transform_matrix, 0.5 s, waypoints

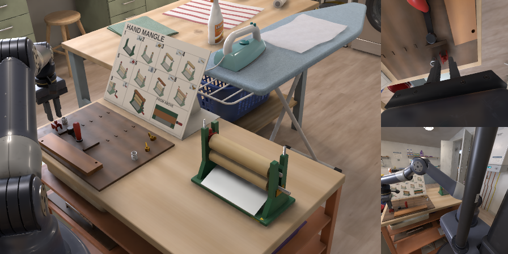R 428 516 62, 0 -1 -100, -100 -2 0, 22. Base. Camera -169 -763 860, 58 60 -55, 70 -71 -4
matrix: 0.024 -1.000 0.000 0.428 -1.000 -0.024 -0.007 0.516 0.007 0.000 -1.000 0.062; gripper: 0.022
base: 0.000 0.000 0.000

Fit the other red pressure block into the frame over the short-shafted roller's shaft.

matrix: 0.024 -1.000 0.001 0.428 -1.000 -0.025 -0.005 0.516 0.005 -0.001 -1.000 0.046
base: 0.000 0.000 0.001
